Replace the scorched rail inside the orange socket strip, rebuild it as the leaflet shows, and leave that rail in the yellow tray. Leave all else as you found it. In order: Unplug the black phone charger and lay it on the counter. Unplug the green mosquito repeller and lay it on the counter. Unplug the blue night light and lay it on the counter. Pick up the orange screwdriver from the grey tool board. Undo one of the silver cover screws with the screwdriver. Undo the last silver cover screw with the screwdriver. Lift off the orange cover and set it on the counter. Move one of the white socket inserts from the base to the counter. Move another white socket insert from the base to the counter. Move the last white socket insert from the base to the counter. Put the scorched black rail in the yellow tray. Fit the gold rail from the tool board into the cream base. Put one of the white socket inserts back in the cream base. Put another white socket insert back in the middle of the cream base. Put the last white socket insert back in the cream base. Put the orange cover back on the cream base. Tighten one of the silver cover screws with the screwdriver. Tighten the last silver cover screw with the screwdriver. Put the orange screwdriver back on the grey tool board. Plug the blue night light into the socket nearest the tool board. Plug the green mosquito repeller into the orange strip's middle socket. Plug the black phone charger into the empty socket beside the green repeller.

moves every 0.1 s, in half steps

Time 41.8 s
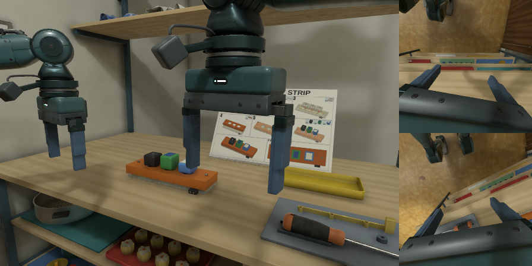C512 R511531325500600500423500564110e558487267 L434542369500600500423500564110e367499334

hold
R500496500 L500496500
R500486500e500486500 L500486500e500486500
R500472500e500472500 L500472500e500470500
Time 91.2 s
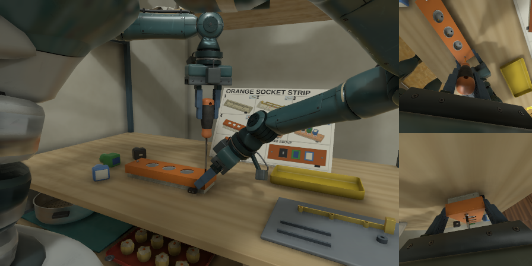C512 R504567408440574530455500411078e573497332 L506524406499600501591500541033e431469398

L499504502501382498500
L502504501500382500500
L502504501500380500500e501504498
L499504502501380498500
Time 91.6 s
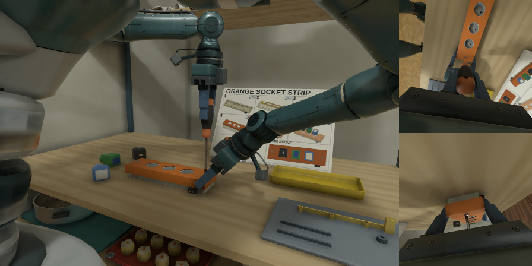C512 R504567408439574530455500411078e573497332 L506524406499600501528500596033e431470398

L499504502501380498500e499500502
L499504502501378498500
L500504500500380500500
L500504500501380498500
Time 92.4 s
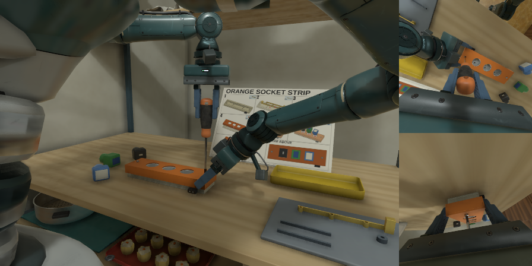C512 R504567408439574530455500411078e573497332 L505524406500600499401500510033e430471398

L498504499501378498500
L498504499503380499500
L500504500500388500500
L500504500500428500500
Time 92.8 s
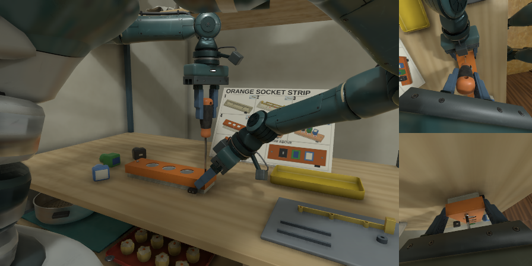C512 R504567408439574530455500411078e573497332 L505524406501600499427500432033e429472399

L500504500500472500500
L500504500500494500500
hold
hold
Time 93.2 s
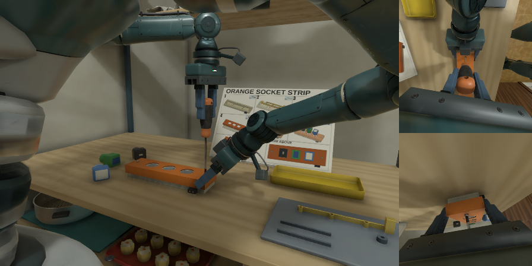C512 R504567408439574530455500411078e573497332 L505524406501600499437500423033e430472399

L500494500500510500500
L500486500500526500500
L499486502500562500500e504482502
L499492502500598500500
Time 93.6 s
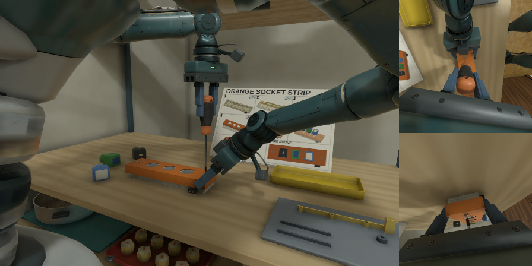C512 R504567408439574530455500411078e573497332 L505522406501600499421500439033e430471399

L500496500500614500500
L500500500499618502500
L500500500499616502500e505492498
L502500501500616500500
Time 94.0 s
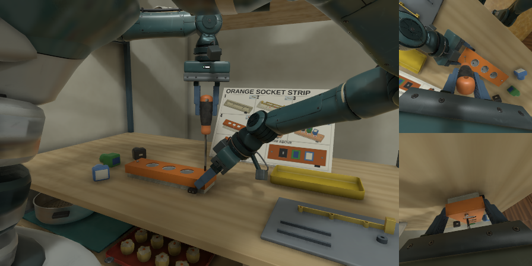C512 R504567408439574530455500411078e573497332 L505522406499600499402500519033e430470398

L502500501500616500500
L502500501499616502500
L502498501499616502500
L500500500500616500500e502494501
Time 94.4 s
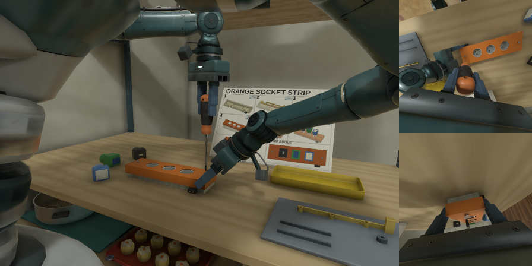C512 R504567408439574530455500411078e573497332 L506522406499600500450500587033e431470398

L500500500500616500500
L500498500500616500500
L501498498498618499500e497494501
L501500498499616502500
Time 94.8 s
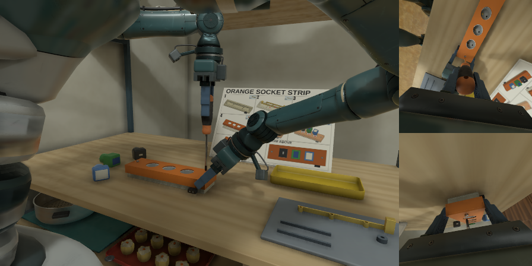C512 R504567408439574530455500411078e573497332 L506522406499600500533500594033e431469398

L501500498500618500500
L501500498500616500500
L500498500500616500500
L501500498500618500500e499492502
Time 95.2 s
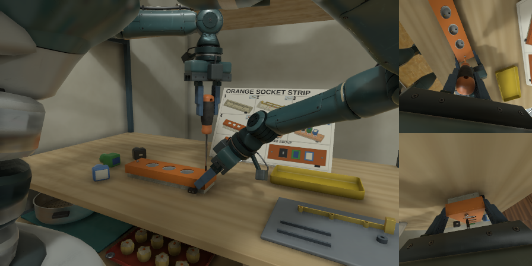C512 R504567408439574530455500411078e573497332 L506522406500600501593500537033e430469398

L501500498500618500500
L498498499500618500500
L498498499500618500500
L498502499499610502500
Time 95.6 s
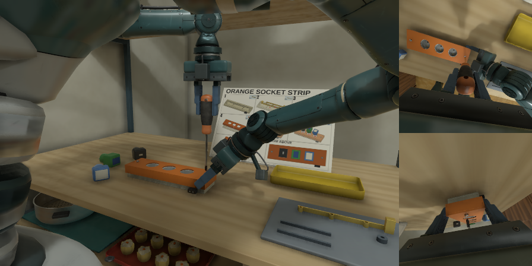C512 R504567408439574530455500411078e573497332 L506522406501600501588500453033e430468399

L498512499499568502500
L500518500500518500500e500506500
L499514502500456500500
L500506500500408500500e503500499
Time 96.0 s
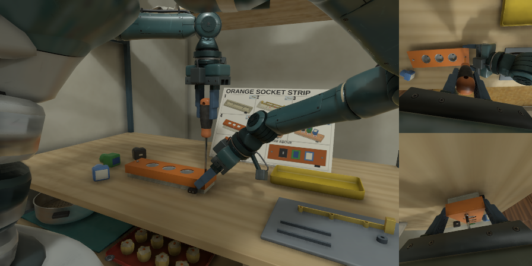C512 R504567408439574530455500411078e573497332 L505524406501600501579500439033e430469399

L502504501500384500500
L502504501500380500500
L502504501500380500500e505502498
L500504500501380498500
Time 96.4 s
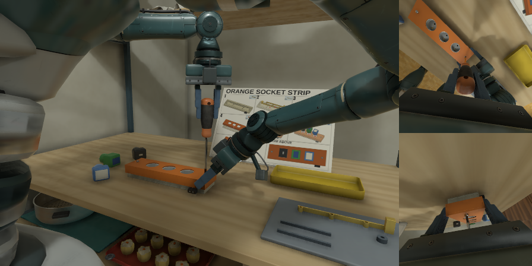C512 R504567408439574530455500411078e573497332 L506524406500600501598500519033e431469398

L500504500501378498500
L502504501501380498500e504500500
L502504501500380500500
L502504501500380500500
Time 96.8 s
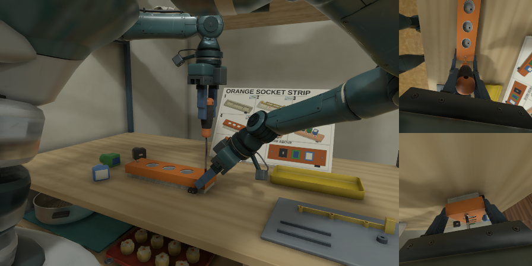C512 R504567408439574530455500411078e573498332 L506524406499600501548500588033e431469398

L499504502501380498500
L499504502501380498500
L499504502501378498500e497504501
L500504500500378500500
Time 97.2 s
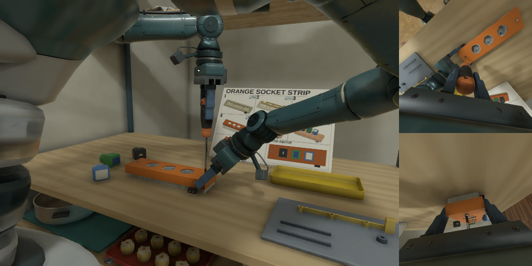C512 R504567408439574530455499411078e573497332 L505524406499600499464500593033e431471398

L498504499503378499500
L498504499503380499500e497502503
L499504502500380500500
L499504502500378500500
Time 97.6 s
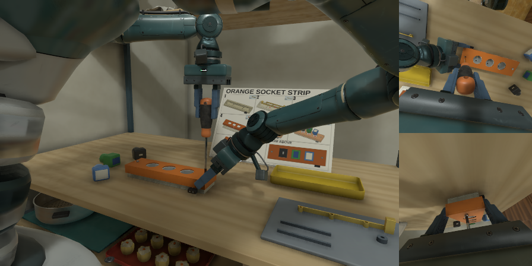C512 R504567408439574530455500411078e573497332 L505524406500600499405500531033e430471398

L498504499500380500500
L498504499503380499500e495506502
L498504499500380500500
L500504500500388500500e497500501
